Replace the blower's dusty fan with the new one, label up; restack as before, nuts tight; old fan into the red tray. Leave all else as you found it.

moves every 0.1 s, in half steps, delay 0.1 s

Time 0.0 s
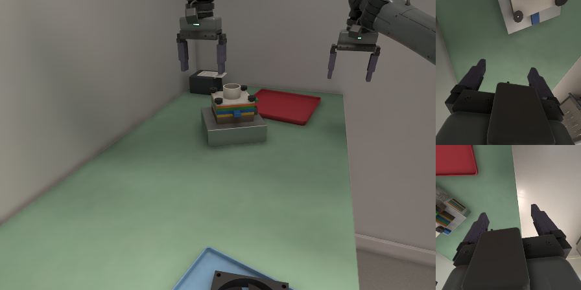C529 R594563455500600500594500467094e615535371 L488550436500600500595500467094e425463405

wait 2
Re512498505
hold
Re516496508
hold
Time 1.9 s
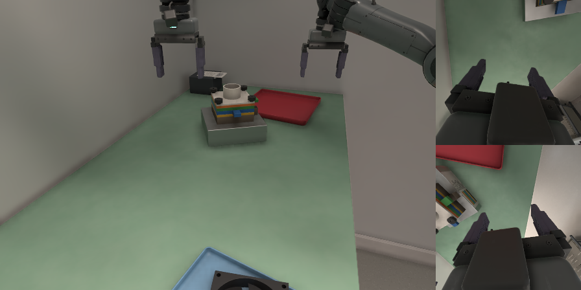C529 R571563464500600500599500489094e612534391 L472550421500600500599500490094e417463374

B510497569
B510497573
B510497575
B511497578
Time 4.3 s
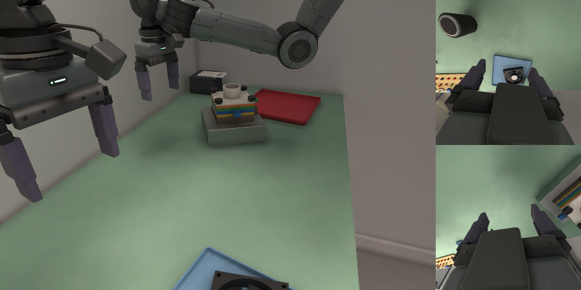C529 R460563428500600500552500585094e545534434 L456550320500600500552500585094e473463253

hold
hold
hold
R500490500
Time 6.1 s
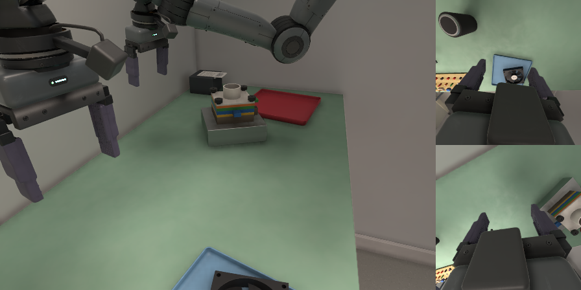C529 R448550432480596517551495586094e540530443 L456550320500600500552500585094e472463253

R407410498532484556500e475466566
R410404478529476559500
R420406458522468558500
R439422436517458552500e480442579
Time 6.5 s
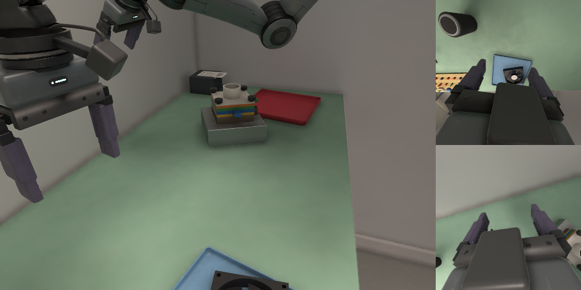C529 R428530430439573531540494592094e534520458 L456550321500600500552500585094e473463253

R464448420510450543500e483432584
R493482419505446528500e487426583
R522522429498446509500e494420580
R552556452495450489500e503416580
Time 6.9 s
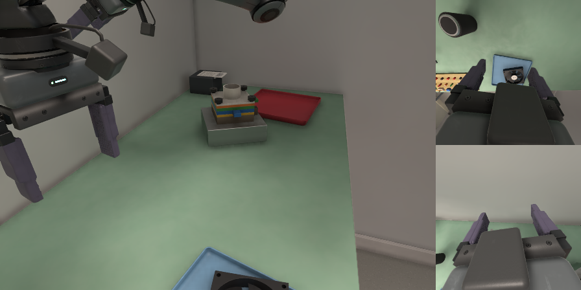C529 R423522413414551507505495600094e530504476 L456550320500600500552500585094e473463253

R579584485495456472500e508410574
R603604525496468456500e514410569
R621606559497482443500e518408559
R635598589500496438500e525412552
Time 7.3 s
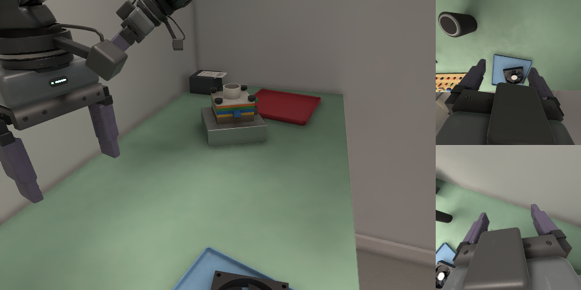C529 R445544415435574482476502597094e533484492 L456550321500600500552500585094e473464253

R641582608503510436500e527420545
R643562616505520437500e530428538
R636542613507526443500e530434532
R626524603508528449500e526444523
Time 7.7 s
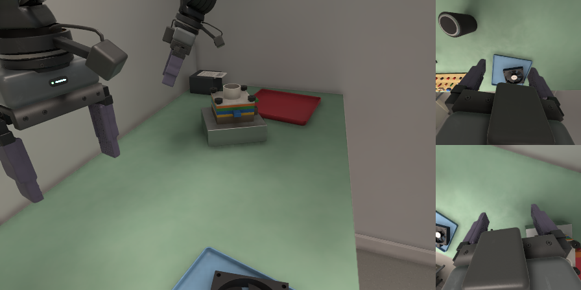C529 R472557437467594489488507599094e540468501 L456550321500600500552500585094e473463253

R609510587508526455500e523454517
R588502567508524465500e517462512
R565500548507520476500e512476507
R540498529504512485500e507486504
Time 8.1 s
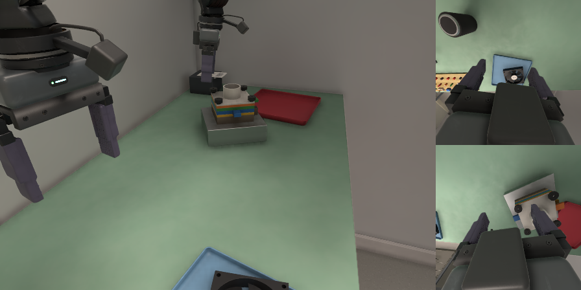C529 R495559456497600499511501599094e545460504 L456550321500600500552500585094e473463253

R517498512
hold
R500500498500500498500
hold
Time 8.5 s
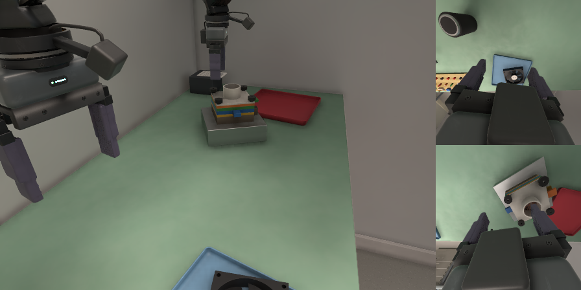C529 R498559458500600500513500599094e545459504 L456550321500600500552500585094e473464253

R500502500500500500460
R500514500500502500460
R500530498500506500460
R500544498500508500500
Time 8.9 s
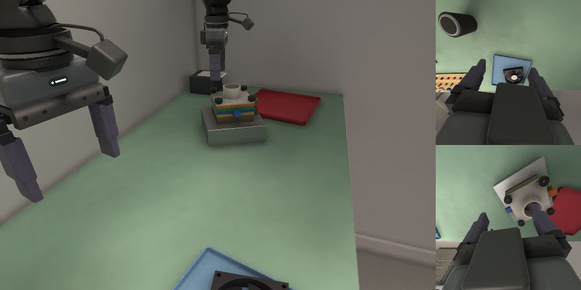C529 R498561458500600500514500599087e545461504 L456550321500600500552500585094e473464253

R500552500500510502460
R500544500500510502470
R500528500500506500500
R498514500
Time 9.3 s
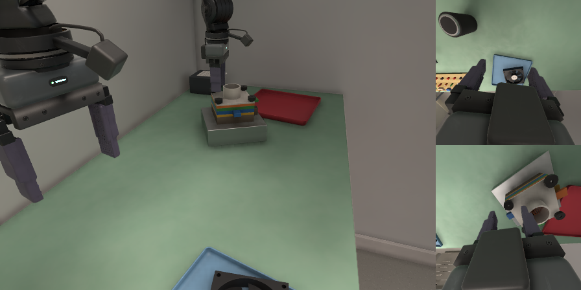C529 R497571458500600500521500598054e544468503 L456550320500600500552500585094e473464253

hold
hold
hold
hold
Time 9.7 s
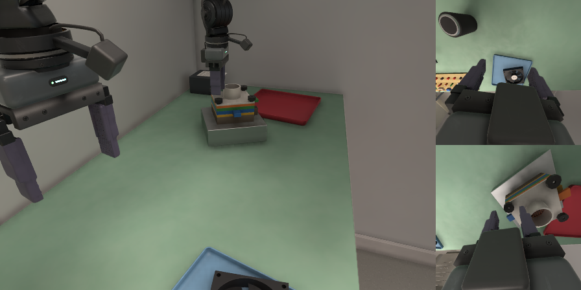C529 R497572458500600500521500598035e544468503 L456550321500600500552500585094e473464253

hold
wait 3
R502514501
R502526501e497510497
R502534500e495514495
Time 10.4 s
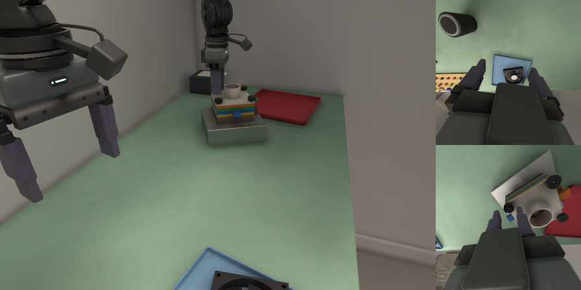C529 R498574458500600500521500598035e544469502 L456550321500600500552500585094e472463253

R498532500e495514495
R500526500
R500516500
hold
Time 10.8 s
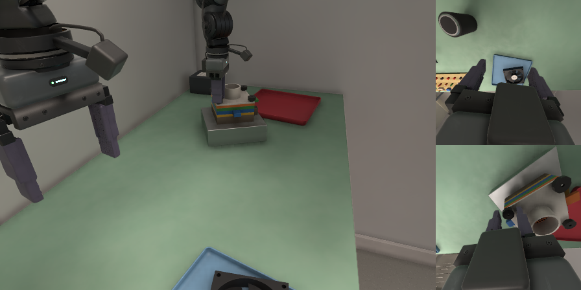C529 R498580458500600500521500598035e543472501 L456550321500600500552500585094e472463253

hold
hold
hold
R500500500500500500465
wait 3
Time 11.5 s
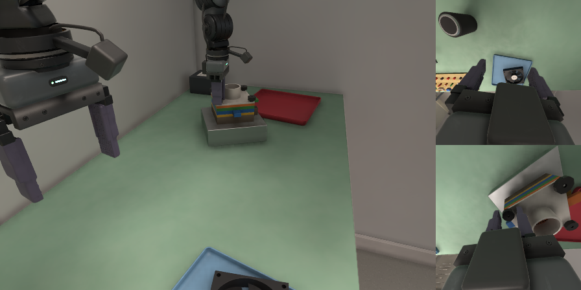C529 R498580458500600500521500598028e543472501 L456550320500600500552500585094e472463253

hold
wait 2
R500504500
R500508500500494500500
R500508500500454500500
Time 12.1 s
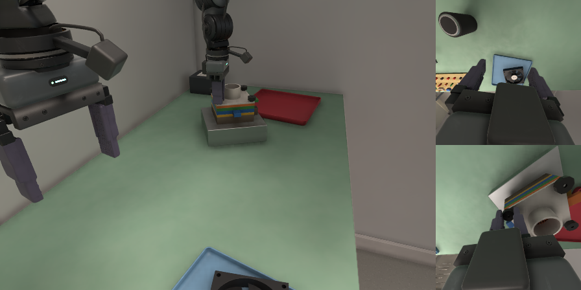C529 R498580458500600500521500598024e543472501 L456550321500600500552500585094e472463253

R500508500500410500500e489486497
R500508500500392500500e485478496
R500508500500388500500e482474494
R500508500500388500500e484478494
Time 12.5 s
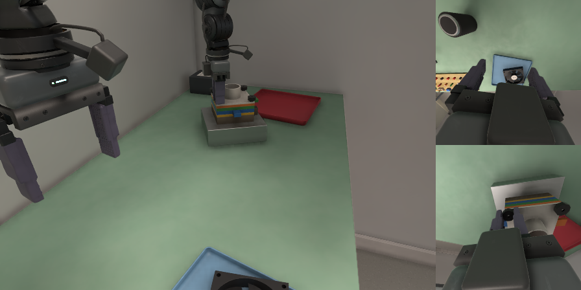C529 R498580458500600500457500590024e540467500 L456551321500600500552500585094e472464253

R500508500500390500500e495498497
R500506500500390500500e500502500
R500506500500388500500e502506501
R500504500500388500500
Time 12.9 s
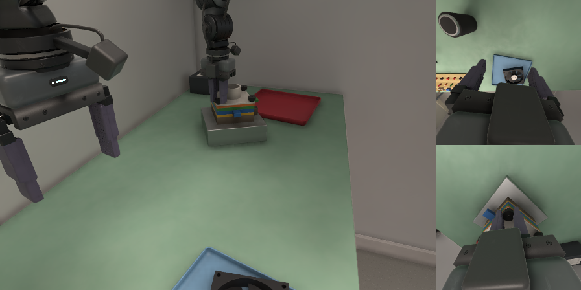C529 R498580458500600500401500517024e539466500 L456551321500600500552500585094e472463253

R500502500500388500500e500500500
R500502500500388500500
R500500500500390500500e502502501
R502500500500390500500
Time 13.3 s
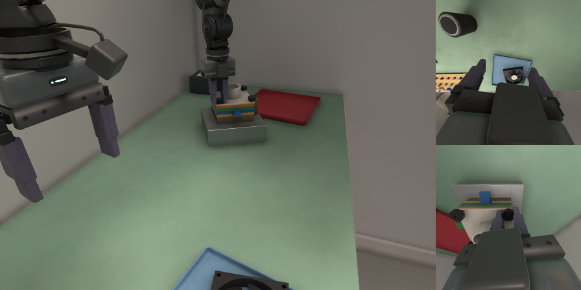C529 R497580458500600500416500446024e539466500 L456550321500600500552500585094e472463253

R502500500500390500500e505504503
R502500500500390500500
R502500500500390500500e502502501
R502500500500388500500
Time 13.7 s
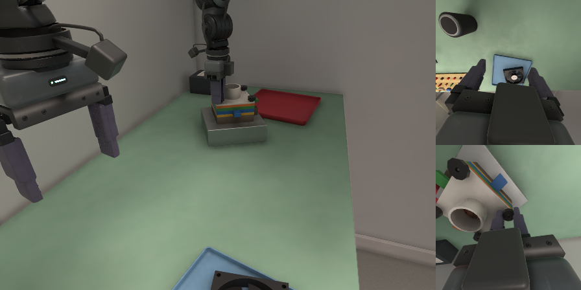C529 R497580458500600500485500401024e539466500 L456550320500600500552500585094e472464253

R502500500500390500500e502500501
R502500501500390500500
R502500501500390500500e502500501
R502500501500390500500
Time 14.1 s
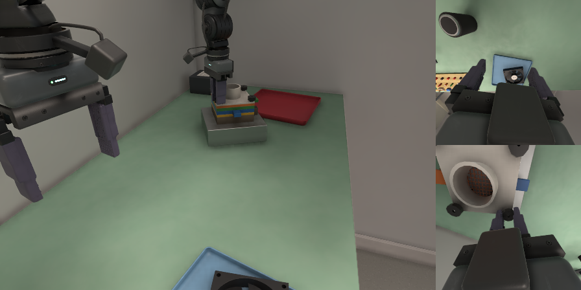C529 R497580458500600500572500430024e539466500 L456550320500600500552500585094e472463253

R500500502500390500500e505504503
R500500502500388500500
R500500502500390500500
R500500502500390500500
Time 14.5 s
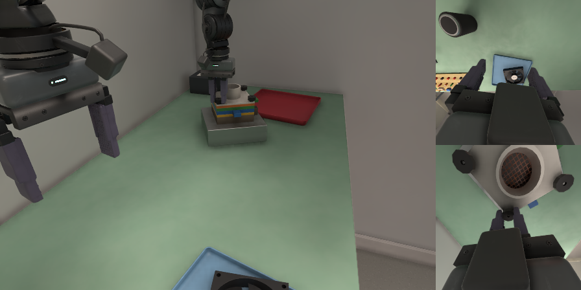C529 R498580458500600500600500507024e538464499 L456550320500600500552500585094e472463253

R500500502500398500500
R500500502500436500500
hold
hold
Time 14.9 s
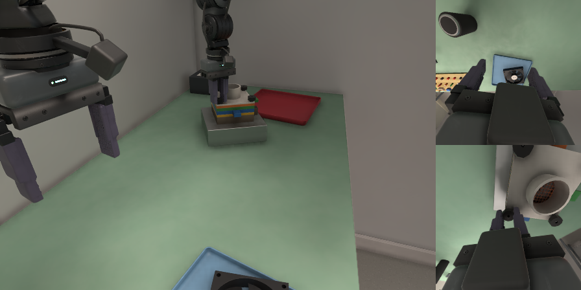C529 R498580458500600500584500554024e535461498 L456550320500600500552500585094e472463253

R500500502500500500500
R500500502500500500510
R500500502500500500508
hold
hold
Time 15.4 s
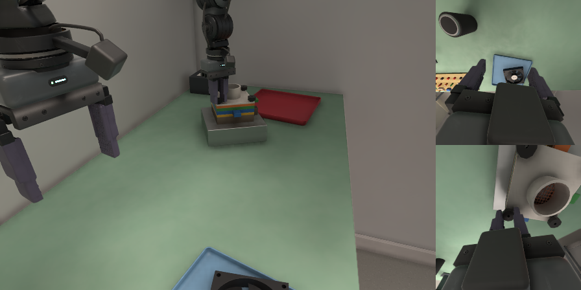C529 R498580458500600500584500554034e536461498 L456550321500600500552500585094e472463253

R500500498500508500500
R500500498500548500500
R500500500500588500500
R500500500500606500500
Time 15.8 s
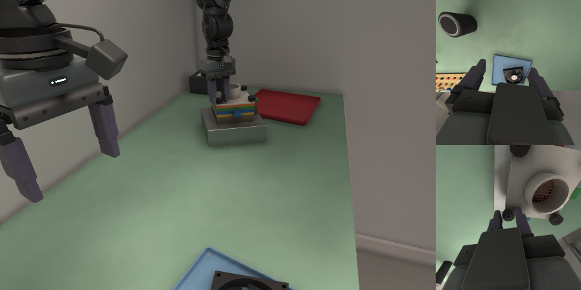C529 R498580458500600500595500531032e537463499 L456550320500600500552500585094e472463253

R500500500500610500500
R500500500500610500500
R500500500500610500500
R500500500500610500500e514520505
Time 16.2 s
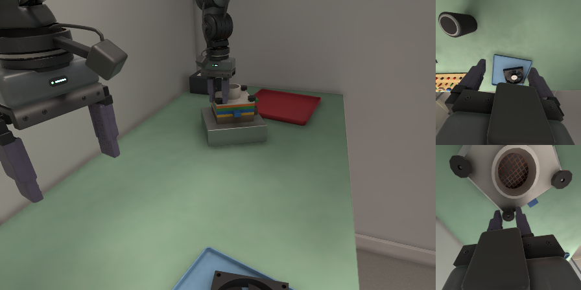C529 R498580458500600500581500441032e541470501 L456550320500600500552500585094e472463253

R500500500500608500500
R498500500500610500500
R500502500500610500500
R500500500500610500500
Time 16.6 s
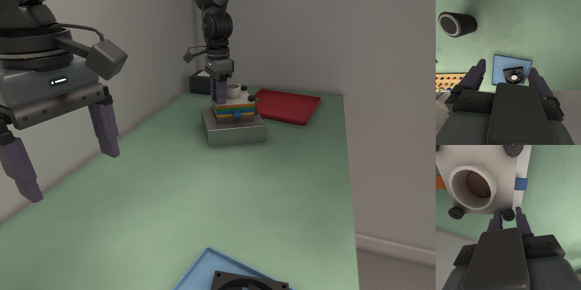C529 R498580458500600500520500402032e545475502 L456550320500600500552500585094e472464253

R500500500500610500500e511516502
R500500500500610500500
R500500500500610500500
R500500500500610500500
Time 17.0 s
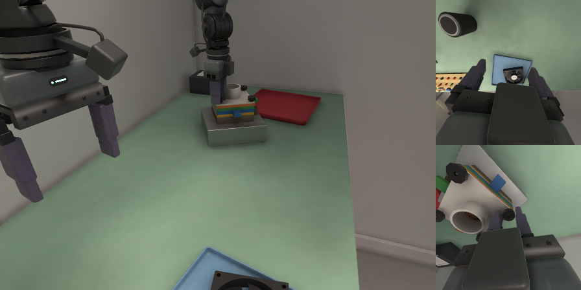C529 R498580458500600500440499420032e547479502 L456550321500600500552500585094e472463253

R500500500500608500500
R500500500500610500500e505516497
R500500500500610498500
R500500500500610498500
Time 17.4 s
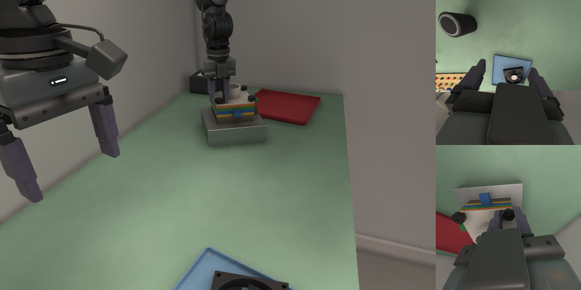C529 R498580458500600500400500503032e549483502 L456550321500600500552500585094e472463253

R500500500500610500500e500500500
R500500500500610500500
R498500500500610500500e500500500
R502502500500610500500e496494501
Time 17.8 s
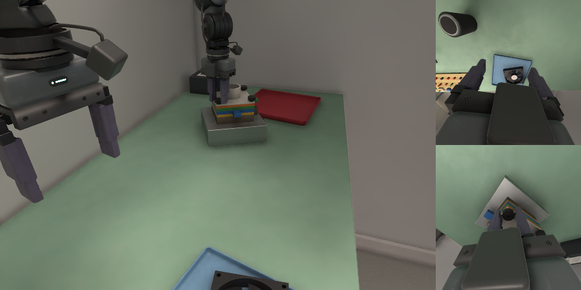C529 R497580458500600500428500569032e550484502 L456550321500600500552500585094e472463253

R500500500500610500500
R500500498500610500500e500502500
R500500500500602500500e496492501
R498498500500562500500
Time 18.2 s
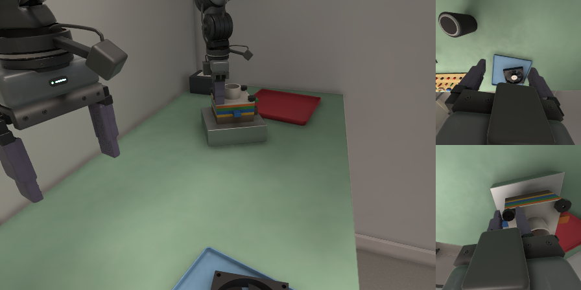C529 R498580458500600500512500599032e549484502 L456550320500600500552500585094e473463253

R500500500
hold
R500500500500500500500
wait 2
R500500500500500500488
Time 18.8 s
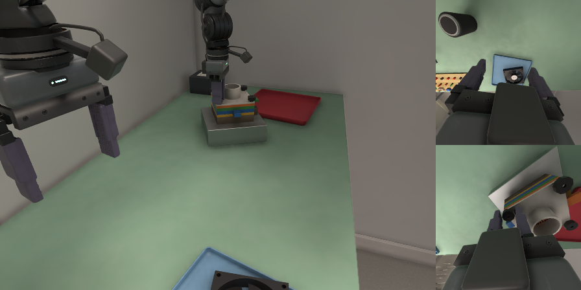C529 R498580458500600500521500598032e549484502 L456550321500600500552500585094e472463253

hold
hold
hold
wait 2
R500500500500492500500
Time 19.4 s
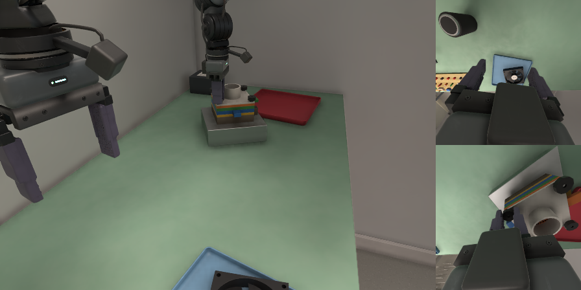C529 R498580458500600500521500598024e549484502 L456550320500600500552500585094e472463253

R500500500500454500493
R500500500500412500504e492482502
R500500500500394500500
R500500500500390500500
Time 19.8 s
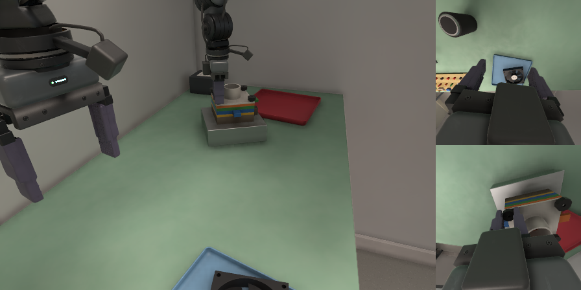C529 R498580458500600500466500594024e548481502 L456550321500600500552500585094e472463253

R500500500500390500500e488476501
R500500502500390500500
R500500502500390500500
R500500502500390500500
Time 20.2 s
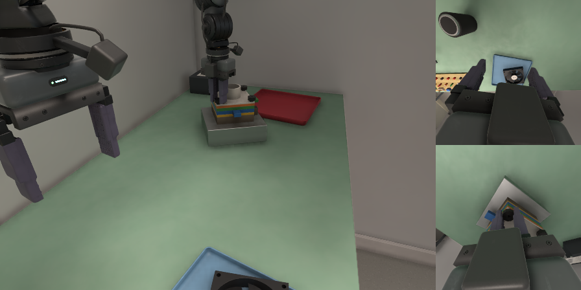C529 R498580458500600500407500537024e545476502 L456550320500600500552500585094e472463253

R500500502500390500500e485472499
R500500500500390500500
R500500500500390500500
R500500500500390500500
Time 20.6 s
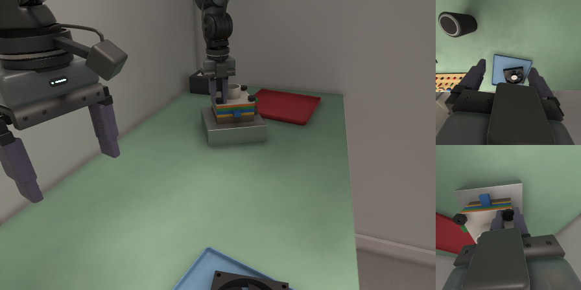C529 R498580458500600500411500455024e542471501 L456550320500600500552500585094e472463253

R500500502500390500500e485472496
R500500500500390500500
R500500500500390500500
R500500500500390502500e498490500
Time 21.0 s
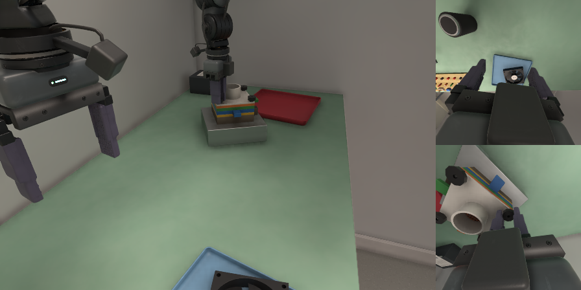C529 R498580458500600500485500401024e539466500 L456550320500600500552500585094e472463253

R500500500500390502500
R500498500500390500500e505502503
R500498500500390500500
R500498500500390500500e505504503
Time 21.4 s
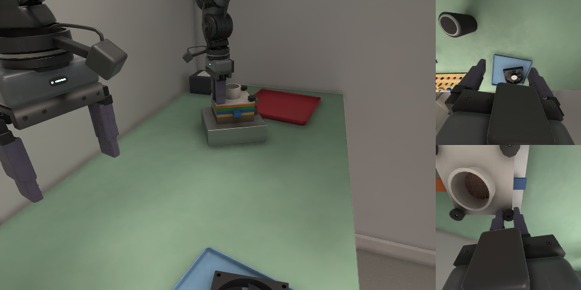C529 R498580458500600500555500417024e538465500 L456550321500600500552500585094e472463253

R500498500500390500500
R500498500500390500500e502502501
R500498500500388500500
R500498500500390500500
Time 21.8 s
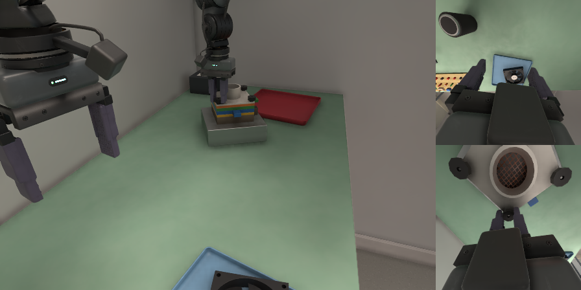C529 R498580458500600500599500487024e539465500 L456550320500600500552500585094e473464253

R500498500500390500500
R500498500500398500500
R500498500500436500500
hold
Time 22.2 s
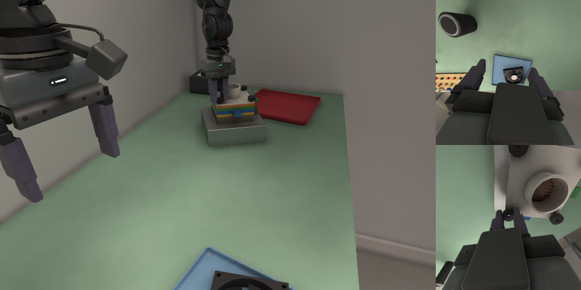C529 R498580458500600500585500553024e536461498 L456550320500600500552500585094e472463253

hold
hold
R500498500498500500510
R500498500498500500507
R500498500500500500500
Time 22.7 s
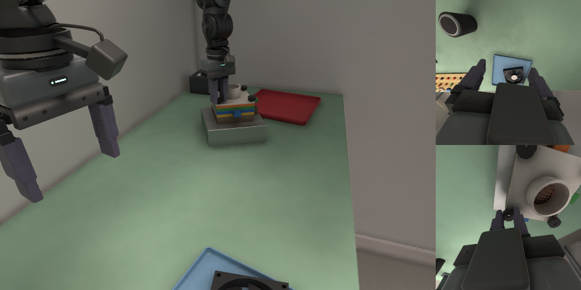C529 R498580458500600500584500554024e536461498 L456550320500600500552500585094e472463253

hold
hold
hold
R500502500500526500500
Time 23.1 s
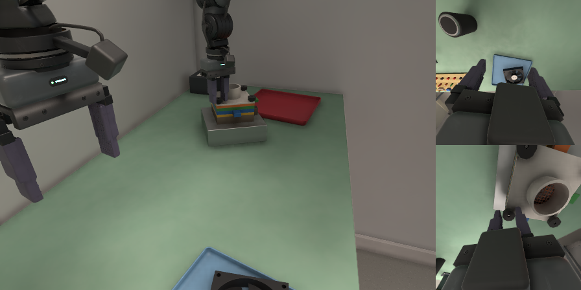C529 R498580458500600500584500554031e536461498 L456550321500600500552500585094e472463253

R500502500500572500500
R502500500500602500500
R500500502500610500500
R500500502500610500500
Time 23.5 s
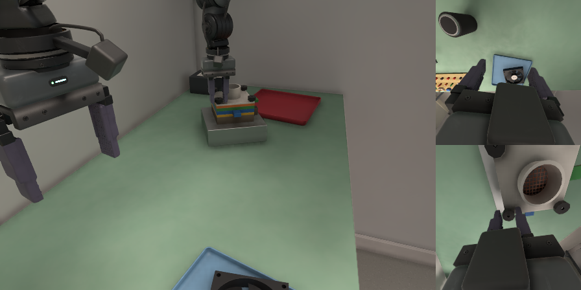C529 R498580458500600500600500500031e539466500 L456550320500600500552500585094e472463253

R500500500500610500500e514522505
R500500498500612500500
R500500500500612500500
R500500500500610500500
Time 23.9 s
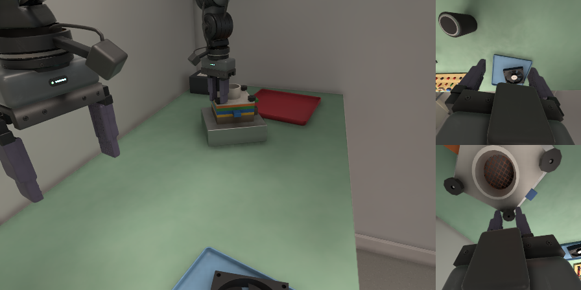C529 R498580458500600500565500424031e543471502 L456550321500600500552500585094e472463253

R500500500500612500500e511520502
R500500500500612500500
R500500500500612500500
R500500500500612500500
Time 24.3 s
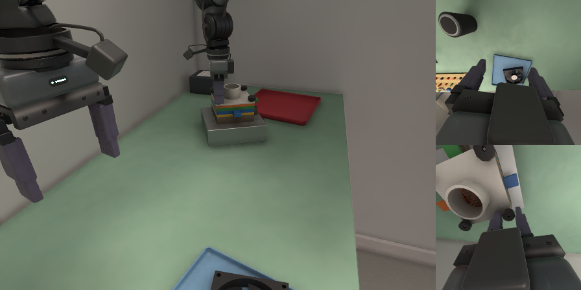C529 R498580458500600500475500403031e546476502 L456550321500600500552500585094e472463253

R500500500500612500500
R500500500500610500500e508516500
R500502500500610500500
R498500500500612500500
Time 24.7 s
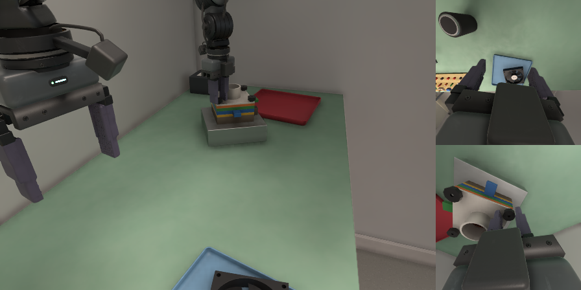C529 R498580458500600500416500446031e548481502 L456550320500600500552500585094e472463253

R502500500500612498500
R500500500500610500500e508516498
R500500500500612500500e498496500
R500500500500612500500
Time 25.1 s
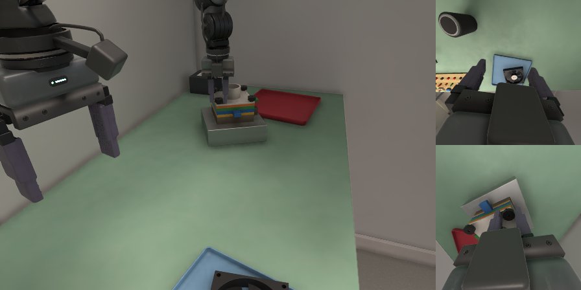C529 R498580458500600500404500529031e549483502 L456550320500600500552500585094e472463253

R500500500500610500500e502504500
R502502500500586500500
R500500500500540500500e498496500
hold
